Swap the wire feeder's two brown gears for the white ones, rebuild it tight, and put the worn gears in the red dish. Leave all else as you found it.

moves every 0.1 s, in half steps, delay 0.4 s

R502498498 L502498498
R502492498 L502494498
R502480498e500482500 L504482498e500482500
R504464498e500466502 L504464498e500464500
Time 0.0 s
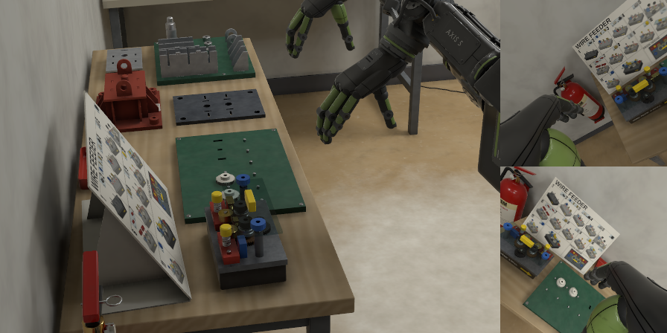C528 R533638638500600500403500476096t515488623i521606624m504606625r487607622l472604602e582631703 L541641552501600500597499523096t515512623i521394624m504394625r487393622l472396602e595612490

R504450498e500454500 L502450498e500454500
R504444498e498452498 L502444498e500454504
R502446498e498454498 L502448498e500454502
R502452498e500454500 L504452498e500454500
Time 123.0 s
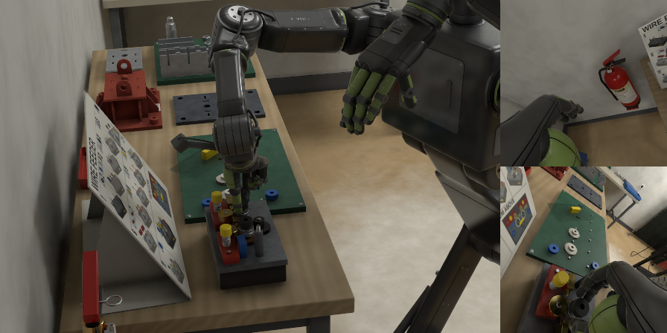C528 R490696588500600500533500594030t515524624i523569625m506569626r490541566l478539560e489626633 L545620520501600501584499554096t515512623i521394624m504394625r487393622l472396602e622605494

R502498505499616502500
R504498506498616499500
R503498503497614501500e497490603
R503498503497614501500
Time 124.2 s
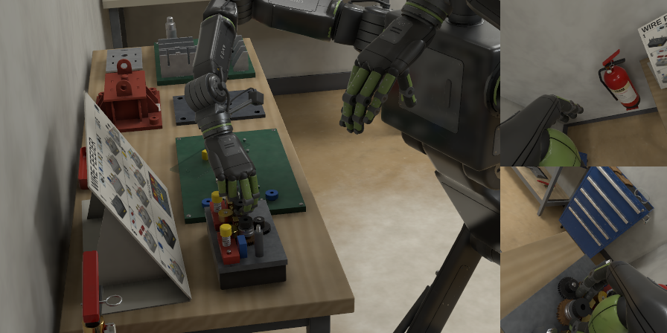C528 R491696588501600500537500407030t515524624i523569625m506569626r490540566l478539560e489619678 L545620520501600501584499554096t515512623i521394624m504394625r487393622l472396602e622605494

R503500503500494500500t500504500i500496500m500494499
R503500503502490501500
R501500503502480501500t500504500i500496500m500495500
R500498500500468500500t500501500i500499500m500500501
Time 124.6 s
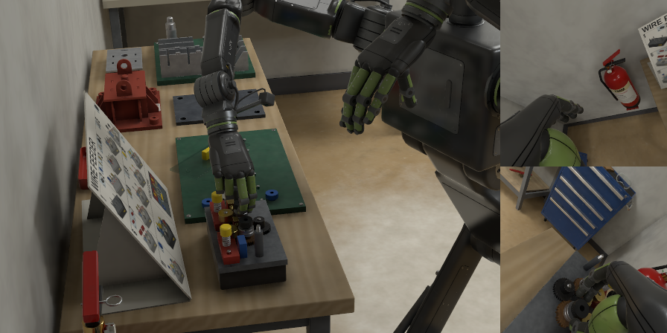C528 R491696588501600499532499405030t515524624i523569625m506569626r490540566l478539560e489618679 L545620520501600501584499554096t515512623i521394624m504394625r487393622l472396602e622605494

R501498503500450500500t501510497i500496499m500495498r500500499l501501499
R501500503500432500500t502522493i499491497m499490495r500500497l501500497
R499500502500410500500t502521493i499491497m499489495l501500497
R500498500500392500500t502522492i499490497m499488495r500500497l501500497
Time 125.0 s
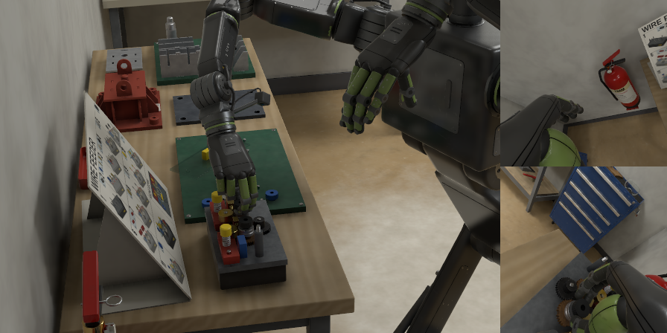C528 R491696588500600500545500411022t515528624i523565625m506565626r490540566l478539560e488621678 L545620520501600501584499554096t515512623i521394624m504394625r487393622l472396602e622605494

R500498500500384500500t502524490i498489496m500486494r500500497l501501497
R500498500502384501500t501527489i498488496m500485494
R500498500502382501500t501528488i498487495m500485493r500500497l500500498e507502392
R503498499502382501500i498486495m500484493l500500498
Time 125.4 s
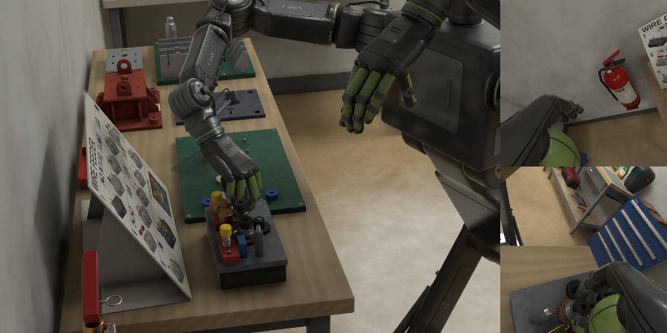C528 R491697588500600500589500455017t516532623i524563624m505564625r490540563l479539557e485628666 L545620520501600501584499554096t515512623i521394624m504394625r487393622l472396602e622605494

R503496499501382503500t500526490i498487496m500485494r500501497l500500498
R503496499501382503500t500523491i498489497m499486495l500501498
R503496499501382503500t499521493i499491498m499489496r500501498e523468438
R503496499502382501500t498517494i499493498m499491496r500501498l500501499
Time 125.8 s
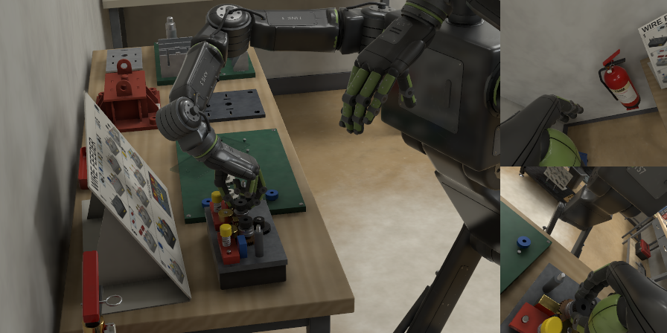C528 R490697588501600499592500539016t517532623i523562624m506564625r490540559l479540554e486629644 L545620520501600501584499554096t515512623i521394624m504394625r487393622l472396602e622605494

R503496499502382501500t498513496i499495498m500493497l500501499e517464470
R503498499501382503500t497509497i499497499m500495498r500501499
R502498501499382502500t497507498r499502499
R502498501499380502500t497510497i500495499m500493497
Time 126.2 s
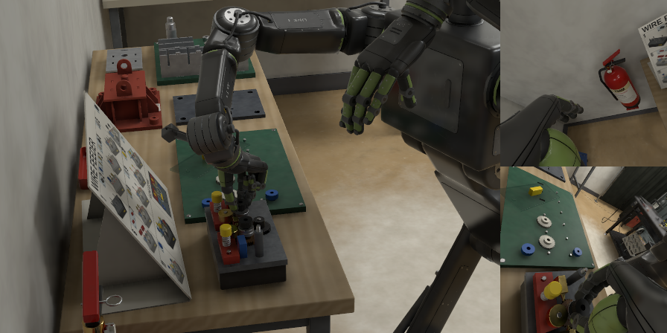C528 R490697588501600499530500595017t517531624i524562625m506564625r490541557l478541552e490625633 L545620520501600501584499554096t515512623i521394624m504394625r487393622l472396602e622605494

R502498501499382502500t498514496i499493498m500490497e500462530
R504498502500382500500t499516495i499493498m500490496
R504498502500382500500i499493498m499489496e487484566
R503498503500382500500
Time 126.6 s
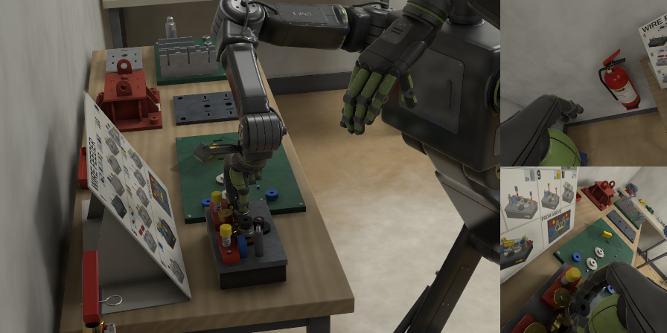C528 R490697587501600500447501585018t515531624i523563625m506564625r490543556l478541551e491618633 L545620520501600501584499554096t515512623i521394624m504394625r487393622l472396602e622605494

R503498503498382499500
R503498503498382499500t500514496i499495499m500491497
R502498505498380499500i499496499e502494616
R502498505497382501500t500513496m500492497
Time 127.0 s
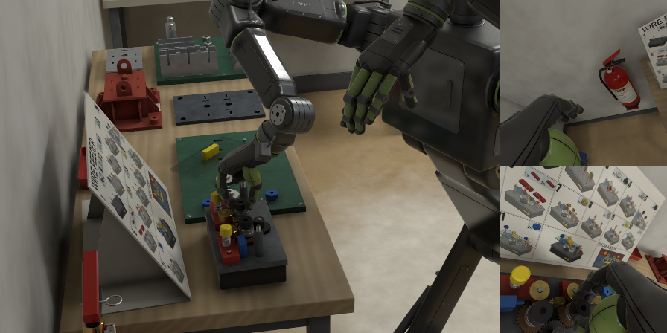C528 R491697587501600501401501514017t515531624i524562625m506564625r490543556l478541551e489614646 L545620520501600501584499554096t515512623i521394624m504394625r487393622l472396602e622605494

R502498505497394501500t499512497i500497499m500494498
R502498505498408499500t499510497
R501498503498424499500t498509498i500498499m500495498e515472526
R501498503498458499500t498508498
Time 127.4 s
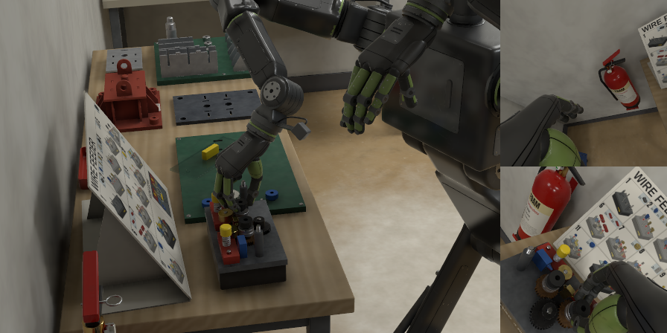C528 R492697587501600502425502434017t515530624i523562625m506563626r490543556l478541551e489612669 L545620520501600501584499554096t515512623i521394624m504394625r487393622l472396602e622605494

hold
Rt499507498i499498500
R499498502498500499500i499499500m500495499r500500501
hold
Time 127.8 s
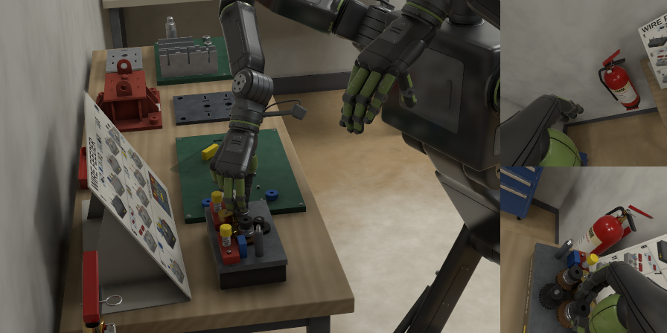C528 R492696588500600501468501405018t515530624i524562625m506564626r490543556l478541551e491609676 L545620520501600501584499554096t515512623i521394624m504394625r487393622l472396602e622605494

Rm500495498r500499501l500500501
R501498503500502500500t499505499m500497499
R501500503500510500500t500501500i500499500m500499500r500500499l501500500
R502500501500526500500t500498500i500501500m500501500l500500499e489534506
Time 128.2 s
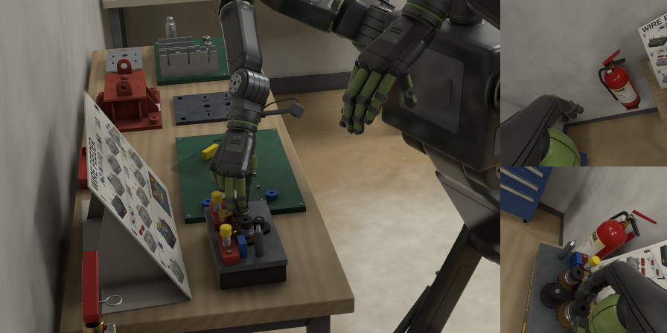C528 R492696588501600500469501405019t515530624i523562625m506564626r490543556l478541551e491609676 L545620520501600501584499554096t515512623i521394624m504394625r487393622l472396602e622605494

R502500501500556500500t500496500i500504500m500503500e481560498
R499500502500584500500t500495500i500505500m500505500
R500498500500602500500t500497500i500504500
R502496496499610502500i500502500
R502496496499614502500m500501499r500499502l501500501e494500384
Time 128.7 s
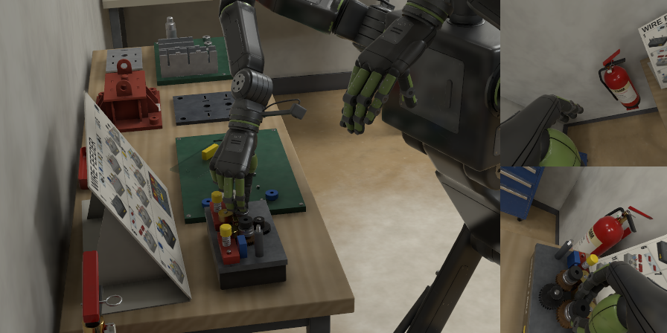C528 R492696588501600501456501410021t514528624i523563625m506565626r490543556l478541551e489615677 L545620520501600501584499554096t515512623i521394624m504394625r487393622l472396602e622605494

R501498498502614501500i500501500m500500499r500498506l501498505
R502498501502614501500i500501500r500499505l501499504e510500391
R502498501502616501500r500499503l501498504
R500498504502616501500r500498503l501498503e516506418
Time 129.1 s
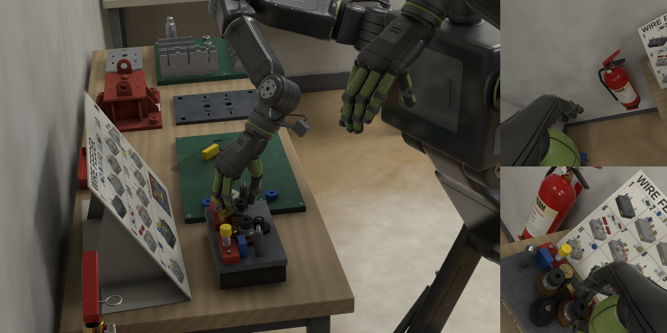C528 R491697588501600500406501466029t514525624i523568625m506570626r490543556l477541551e486618659 L545620520501600501584499554096t515512623i521394624m504394625r487393622l472396602e622605494

R498500506500616500500r500498503l501499503e517500435
R498498504500616500500r500500504
R499498502500616500500r500500502
R500498504498614499500l500500501
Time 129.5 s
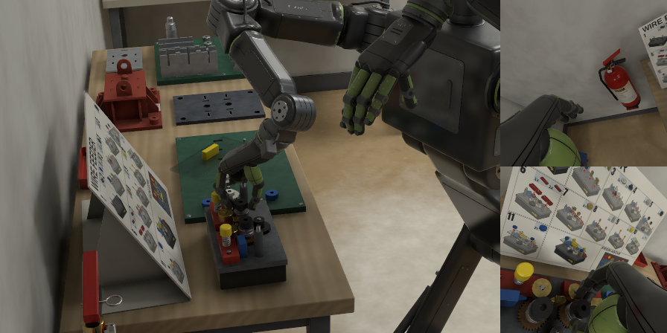C528 R491697587501600500412501548029t514525624i523569625m506569625r490541561l478539556e489620639 L545620519501600501584499554096t515512623i521394624m504394625r487393622l472396602e622605494

R500498504497614501500r500500501l500500501
R499498506500616500500
R499498506500616500500
R501500507500616500500
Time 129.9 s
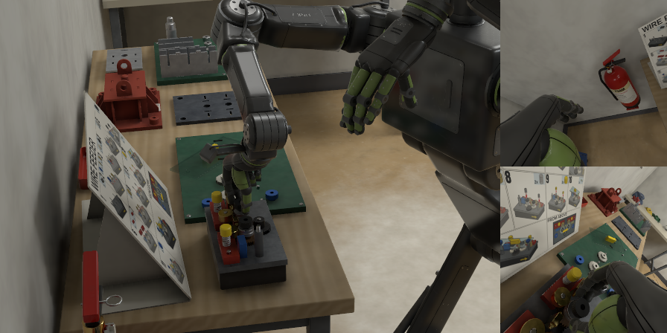C528 R490696587501600500479500598030t514525624i523569625m506569625r490540565l479539558e490624632 L545620520501600501584499554096t515512623i521394624m504394625r487393622l472396602e622605494

R502500505497614501500
R502500505497616501500
R502498505497614501500
R502498505498616499500e490494594
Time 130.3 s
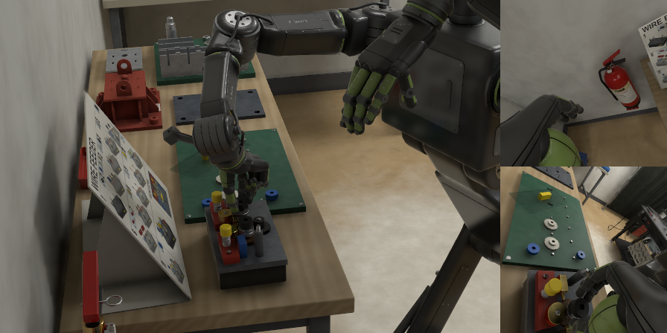C528 R490696588500600500560500580030t514525624i523569625m506569625r490540566l479539559e488629637 L545620520501600501584499554096t515512623i521394624m504394625r487393622l472396602e622605494

R503498503498616499500
R503498503497614501500
R504498502499614502500
R504496502497608501500
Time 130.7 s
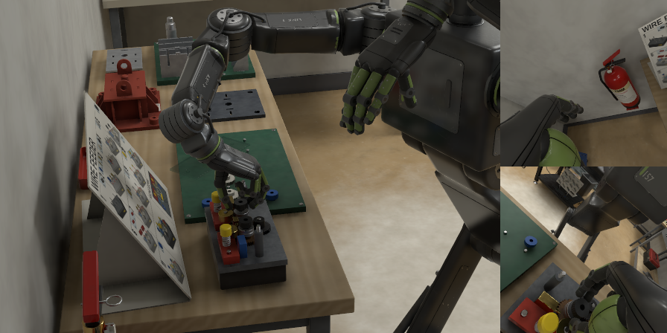C528 R490696588500600500600500507030t514525624i523569625m506569625r490540566l479539559e484630655 L545620520501600501584499554096t515512623i521394624m504394625r487393622l472396602e622605494

R504498500497598501500
R506496501497580501500
R506496501497542501500e511466516
hold
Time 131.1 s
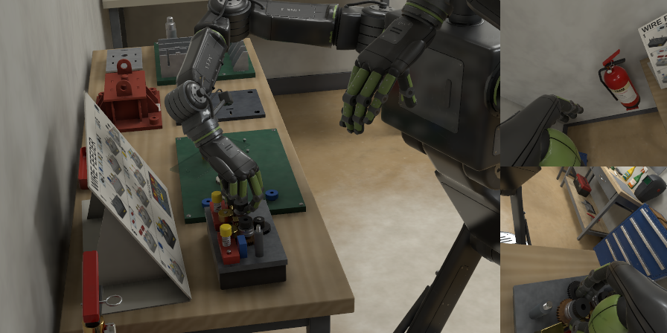C528 R491696588500600501571501430030t514525624i523569625m506569625r490540566l479539559e486626675 L545620520501600501584499554096t515512623i521394624m504394625r487393622l472396602e622605494

hold
hold
R502496501500496500500t501505500i500496500m500495500
R500496500500490500500
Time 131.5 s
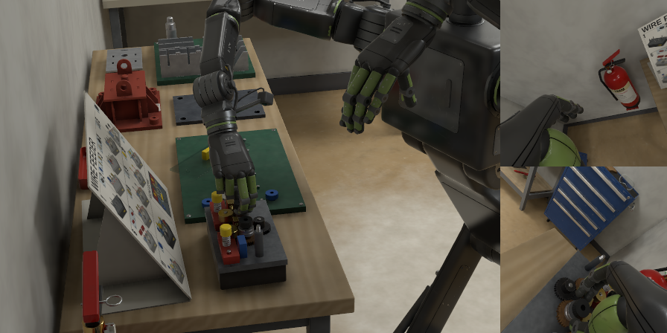C528 R491696588501600500532500405030t514525624i523569625m506569625r490540566l479539559e489620680 L545620520501600501584499554096t515512623i521394624m504394625r487393622l472396602e622605494

R499498502499480502500t500505500i500496500m500495500
R501498503500470500500t500504499m500498499
R501498503500452500500t501518494i499492497m500492496r500501498l500501499
R499500502500432500500t503531487i498486495m499485493r500500497l501500497
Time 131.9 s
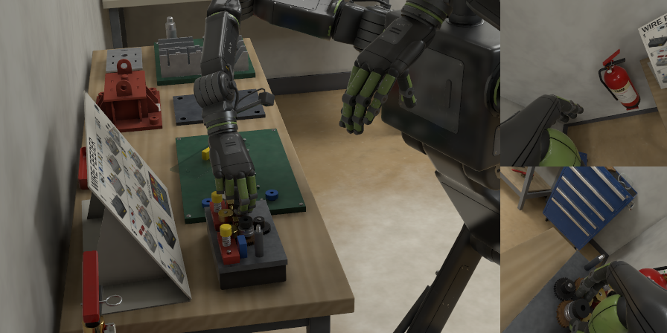C528 R491696588501600500534500406025t515527624i523567625m506567625r490540566l479539559e488621679 L545620520501600501584499554096t515512623i521394624m504394625r487393622l472396602e622605494

R500498500500410500500t503531486i498485495m499484493r500500497l501501497
R500498500500390500500t502527489i498487496m499485494r500500497
R500498500500384500500t501529488i498485495m500484493r500500497l501500498
R501498498502382501500t501526489i498486495m500485494r500500497l500500498
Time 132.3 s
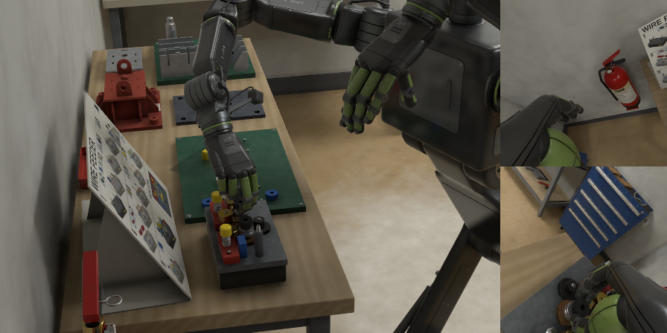C528 R491696588500600500559500419018t516531624i523563625m506564625r490540565l479539558e486626675 L545620520501600501584499554096t515512623i521394624m504394625r487393622l472396602e622605494

R501498498501382503500t500523491i499489496m500488495r500500497l500500498
R500498500501382503500t499519493i499491497m500490496r500501497l500500498e513494399
R500498500502384501500t499516495i499493498m500492497l500501498
R501496498501382503500t498514495i499494498m500493497r500501498l500501498e521478422
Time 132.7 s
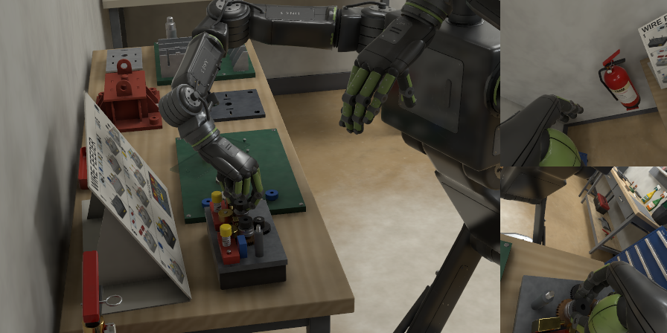C528 R490696588501600499599499485016t517532624i523563625m506564625r490540561l479539555e484631655 L545620520501600501584499554096t515512623i521394624m504394625r487393622l472396602e622605494

R501496498501382503500t498513496i499495499e523462436
R501496498501382503500t498512496r500501498l500501499e526448446
R500496500501382503500t499515495i499493498m499491497
R502496501501382503500t499516494i499492497m499490496r499501499
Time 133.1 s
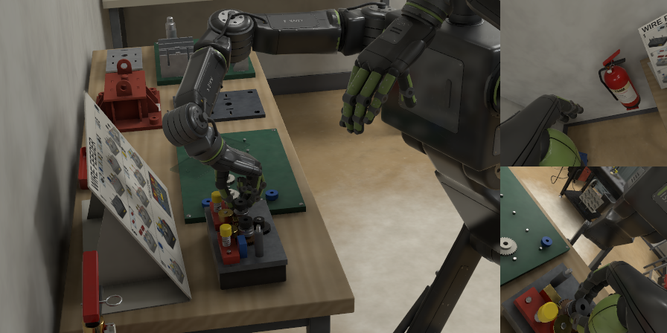C528 R490696588501600499575500566017t516532624i523563625m507564625r490541558l479540552e488629637 L545620520501600501584499554096t515512623i521394624m504394625r487393622l472396602e622605494

R502496501501380503500t499518494i499491497m499489496r499502499e507464503
R502496501499380502500m500489496
R502496501499382502500t500520493i498490497m500488495
R502496501499382502500m500487495
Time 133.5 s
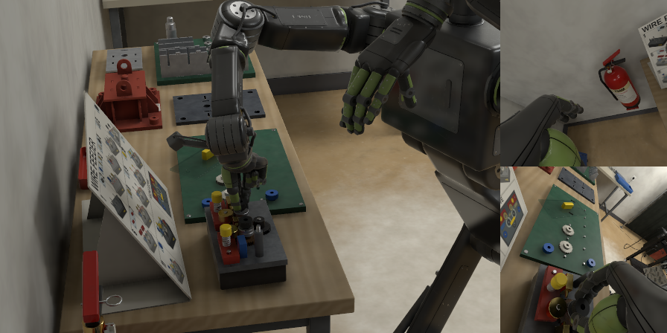C528 R490696587502600499499501600017t516532624i523563625m506565625r490542556l478541551e491620631 L545620520501600501584499554096t515512623i521394624m504394625r487393622l472396602e622605494

R502496501499382502500i499491497m500488495
R502496501500384500500
R501498503500384500500t501519494i499493498m499489496
R501498503500382500500t502518494i499494498m499489496
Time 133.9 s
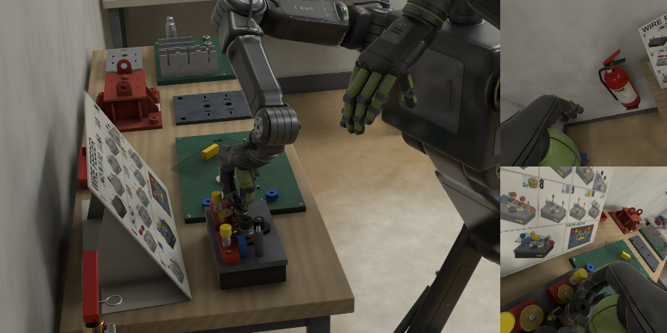C528 R490696587501600500422501563017t515532624i523562625m506564625r490543556l478541551e491613638 L545620520501600501584499554096t515512623i521394624m504394625r487393622l472396602e622605494

R503498503500384500500t502517495i499495499
R502498505500386500500t502515496i499496499m500491497
R500498504497396501500t502514496e513498586
R500498504498408499500t502512497i499496499m500493498
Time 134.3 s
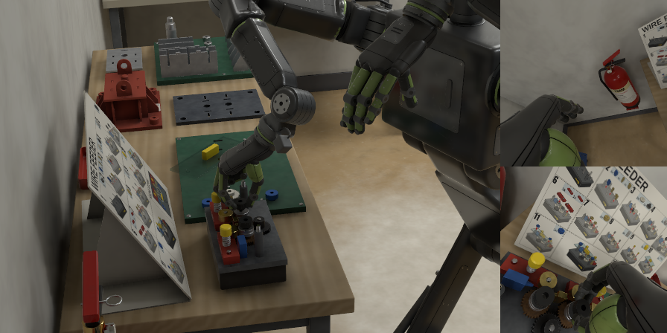C528 R491696587501600501402502481017t514531624i524561624m506564625r490543556l478541551e489611657 L545620520501600501584499554096t515512623i521394624m504394625r487393622l472396602e622605494

R501496503498426499500t501510497i500498499m500494498
R498492499498460499500t501509498m500495498
R498486499t500507498i500498499e504494506
R500480500t500508498e502502512
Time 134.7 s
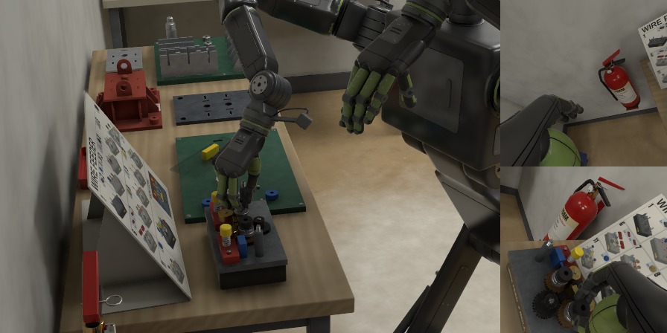C528 R492696588500600501446501416017t515531624i523562625m506564625r490543556l478541551e491609675 L545620520501600501584499554096t515512623i521394624m504394625r487393622l472396602e622605494

R501478503t500506498i499499500e502502512
R501478503t501508498i499498500e502500510
R504482502e501500507
Rt501510497i500497499m499493497
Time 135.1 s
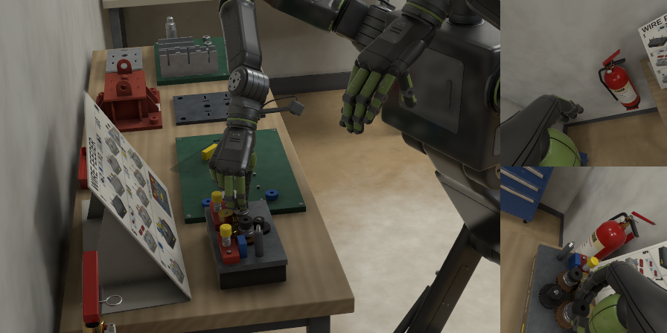C528 R491694587501600500469500405018t515531624i524562625m507565625r490543556l478541551e492607677 L545620520501600501584499554096t515512623i521394624m504394625r487393622l472396602e622605494

hold
Rt500509498m500494498
Rt500510497i499496499m500493498
R501492503t500512497
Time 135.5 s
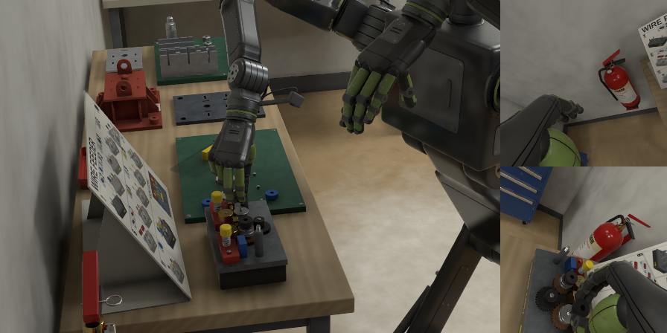C528 R492690588501600500469500405018t515531624i523563625m507564625r490543556l478541551e492607679 L545620520501600501584499554096t515512623i521394624m504394625r487393622l472396602e622605494

R501480503500502500500m500492497e502506512
R499472508500508500500e500516524
R492474523500518500500t501510497m500493497e503522534
R485480539500532500500t501509497i500497499e505530548
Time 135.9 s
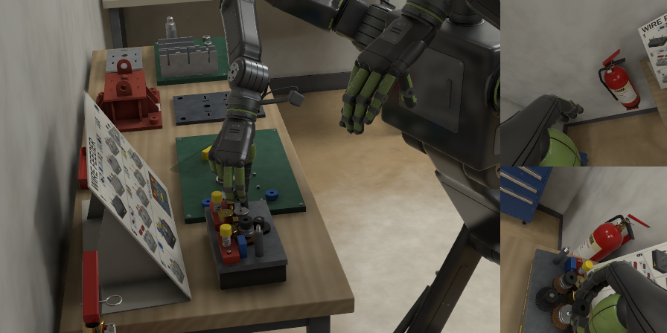C528 R492690588501600500469501405018t515531624i524562625m506564625r490543556l478541551e493607679 L545620520501600501584499554096t515512623i521394624m504394625r487393622l472396602e622605494

R476488560500550500500t500508498m500494498e507548560
R469494576500568500500t500509498e511552561
R462500588500588500500t500512497i499496499m499493497
R461506590500600500500t501515496i499495499m499491497
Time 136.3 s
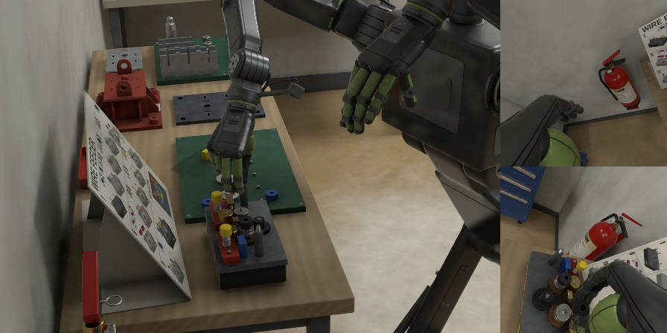C528 R490686591501600500460501408018t515531624i523562625m506564625r490543556l478541551e493612686 L545620520501600501584499554096t515512623i521394624m504394625r487393622l472396602e622605494

R464512589502604501500t501514496
R465518585502604501500t501513496i499496499m500492497e494500489
R465524581502606501500t501510497m500493497e488498477
R467536577503606499500t500508498i499497499m500494498e482506471
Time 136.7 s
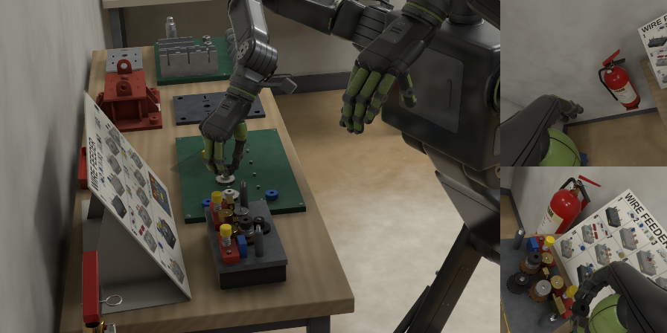C528 R483685607501600499418501443018t515531624i524562625m506564625r490543556l478541551e496620697 L545620520501600501584499554096t515512623i521394624m504394625r487393622l472396602e622605494

R468552573503606499500i500498499m500495498e478518464
R472564564502600501500t500508498e477522462
R480576550502590501500e476528455
R488578534502576501500t500509497m500494497
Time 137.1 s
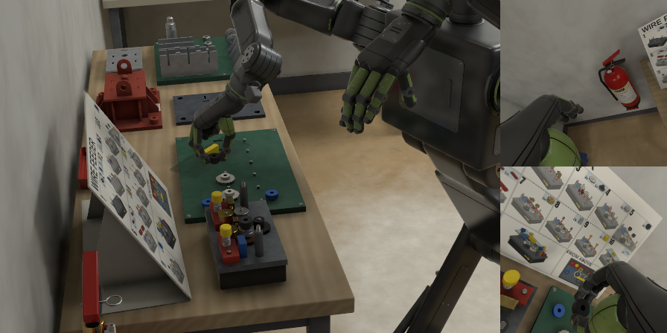C528 R475690625501600499401501516018t516531624i523562625m506564625r490543556l478541551e494621695 L545620520501600501584499554096t515512623i521394624m504394625r487393622l472396602e622605494

R495570517502554501500t500510497i499497499m500493497
R499556508502532501500t500511497i499496499
R503538503500514500500t501515496i499494499m500491497
R502520501t500512497i499496499m500492497
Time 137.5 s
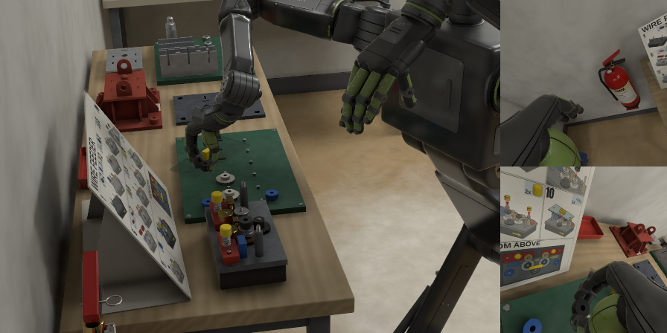C528 R469705637501600499436502576018t516531624i524563625m506564625r490543556l478541551e490627687 L545620520501600501584499554096t515512623i521394624m504394625r487393622l472396602e622605494

R502508501t500511497
Rt500510497m499493498
Rm499493497
Rt501512497
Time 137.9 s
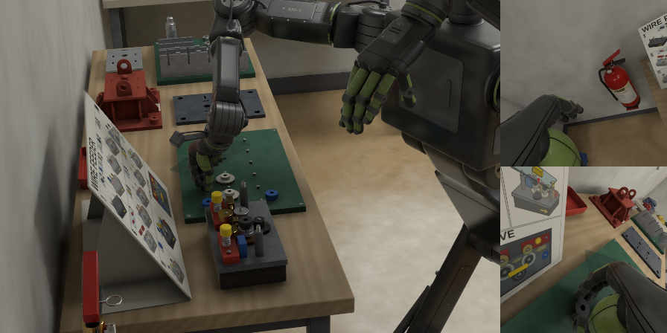C528 R468716638501600499453501588017t516531624i524562625m507564625r490543556l478541551e488632683 L545620520501600501584499554096t515512623i521394624m504394625r487393622l472396602e622605494

Rt500507498i500498499m500495498
Rt500501500i500499500m500499500
Rt500498500i500502500m500502500
Rt500496500i500504500m500504500
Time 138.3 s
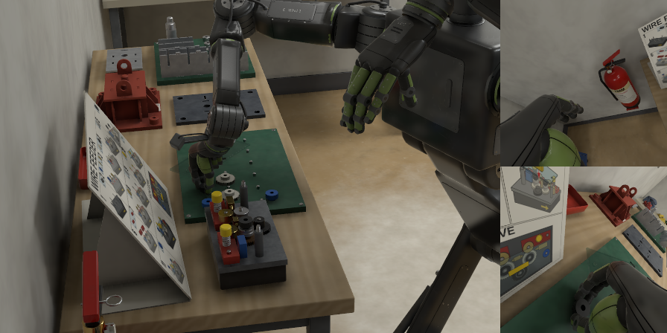C528 R468716638501600499453501588018t515531624i523562625m506564625r490543556l478541551e488632682 L545620520501600501584499554096t515512623i521394624m504394625r487393622l472396602e622605494

Rt500496500i500505500m500504500
Ri500503500
Rt500497500i500502500r500499501l500499501
hold
R502490501
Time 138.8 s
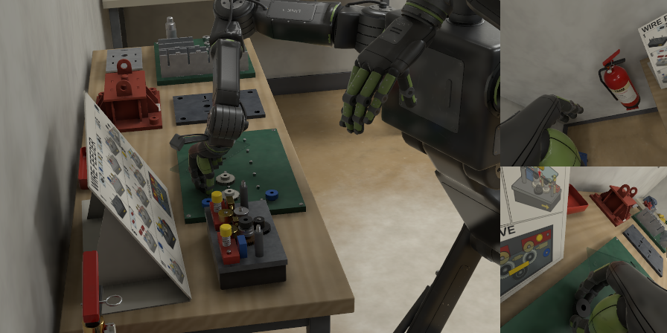C528 R468716638501600499453501588025t515527624i523566625m506568625r490543556l478541551e488632682 L545620520501600501584499554096t515512623i521394624m504394625r487393622l472396602e622605494

R502472501r500498503l501499502
R502452496500510500500i500501500r500498506l501499505
R504434491500532500500
R509422480500556500500
R516422463500578500500r500500502l500500502e491462446
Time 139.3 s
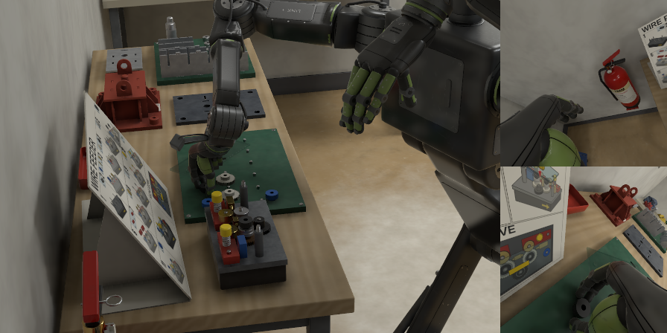C528 R468715638501600499453501588029t515525624i523568625m506569625r490542557l478540552e488631683 L545620520501600501584499554096t515512623i521394624m504394625r487393622l472396602e622605494

R521428446500594500500r500500502e490460428
R527440433500604500500r500500502l500500502
R529456428501606498500r500500502
R531468428499606497500r500500502l501500501
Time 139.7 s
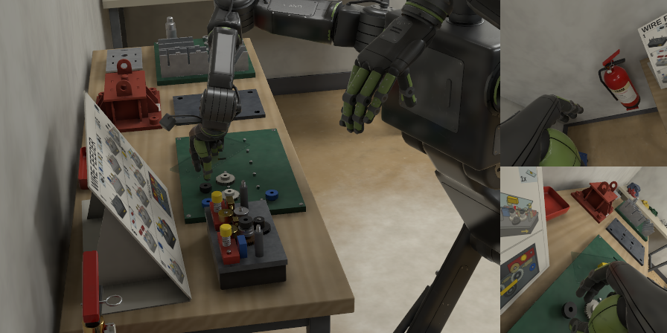C528 R469701636501600499480501598029t515525624i523569625m506569625r490540563l478539557e487625678 L545620520501600501584499554096t515512623i521394624m504394625r487393622l472396602e622605494

R531476428498608499500
R531482428498608499500
R529486428498606499500
R529490428498608499500e500498509
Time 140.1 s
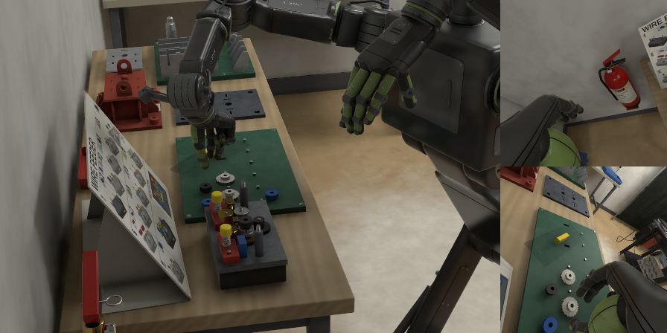C528 R475690621500600500553500585029t515525624i523569625m506569625r490540565l478539559e486623665 L545620520501600501584499554096t515512623i521394624m504394625r487393622l472396602e622605494

R529492428498608499500
R530492426497608501500
R532496422497608501500
R534498417498606499500
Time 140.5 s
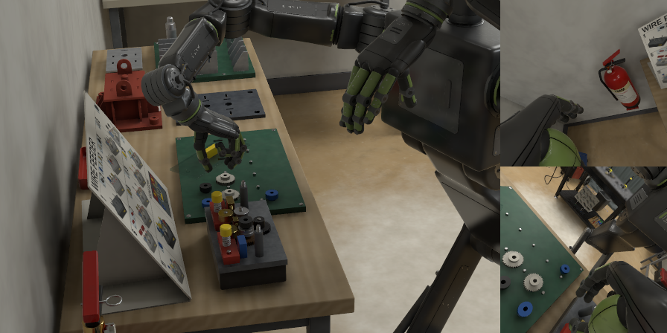C528 R481686606500600500597500522029t515525624i523569625m506569625r490540566l479539559e485624664 L545620520501600501584499554096t515512623i521394624m504394625r487393622l472396602e622605494

R534504417498602499500e507472505
R531512424496586500500e507462488
R526520439496568500500
R519526462497548501500
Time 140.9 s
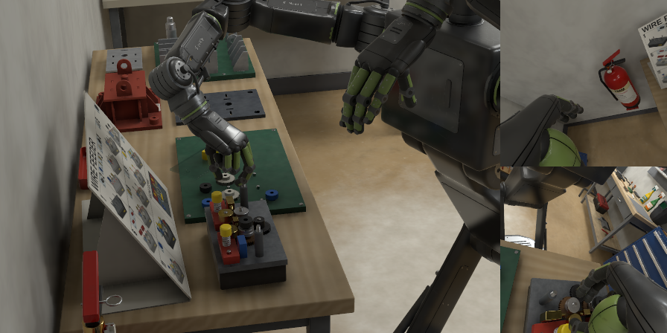C528 R487685589500600500585501447029t515525624i523569625m506569625r490540566l479539559e486621669 L545620520501600501584499554096t515512623i521394624m504394625r487393622l472396602e622605494

R510524482497530501500
R504514495497514501500
hold
hold
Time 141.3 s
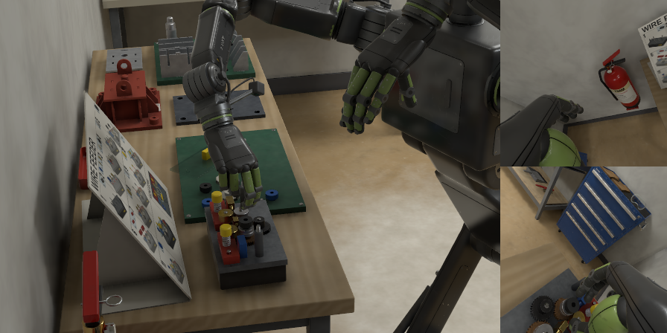C528 R493688575501600501542500409029t515525624i523569625m506569625r490540566l479539559e488613665 L545620520501600501584499554096t515512623i521394624m504394625r487393622l472396602e622605494

hold
R501508503
R501518503500502500500
R501522503
